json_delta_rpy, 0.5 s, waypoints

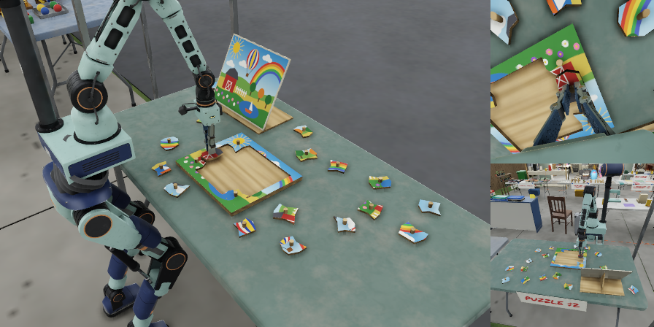R 383 -94 54, 0 0 -100, 18 98 0, 12. Base. Camera -321 -1324 1019, 46 66 -59, 81 -59 -3

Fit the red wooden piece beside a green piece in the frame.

{"arm": {"position": {"x": -2.2, "y": 0.5, "z": -8.5}, "grip": 0.00}, "base": {"forward": 0.0, "left": -0.1, "turn_left": 0.0}}
